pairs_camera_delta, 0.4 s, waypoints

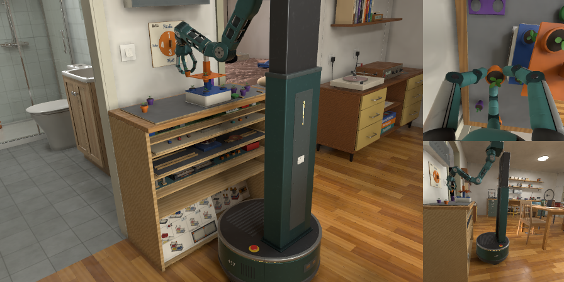R -137 -388 1881, 12 85 51, 28 46 -84, 33, tips 0 -22 152, 24 14 152, -21 12 152. Base. Camera 1307, -4 -93 -37

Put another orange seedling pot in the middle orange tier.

position x=+146 y=-65 z=-23 rotation rx=+0.4 ry=+6.3 rz=+5.1 grip=-15 thumb thumb_x=+0 thumb_y=+8 thumb_z=-4 index index_x=-11 index_y=-6 index_z=-5 middle middle_x=+11 middle_y=-7 middle_z=-5 | base forward=+0 left=+0 turn_left=+0.0
